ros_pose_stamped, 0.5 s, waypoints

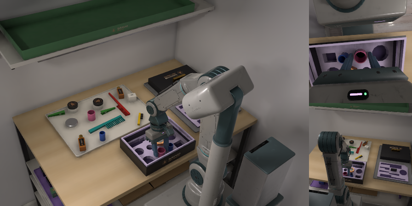R 297 33 40, -20 0 -98, 1 100 0, 46. Base. Camera -473 721 1145, 60 -49 -63, -61 -79 4
pose: {position: {x: 0.2971, y: 0.0332, z: 0.0396}, orientation: {x: -0.004, y: -0.995, z: 0.001, w: 0.102}}
gripper: {position: 0.0462}
base: {forward: 0.0000, left: 0.0000, turn_left: 0.000}

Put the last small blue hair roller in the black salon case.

pose: {position: {x: 0.3032, y: 0.0374, z: 0.0739}, orientation: {x: -0.004, y: -0.995, z: 0.000, w: 0.100}}
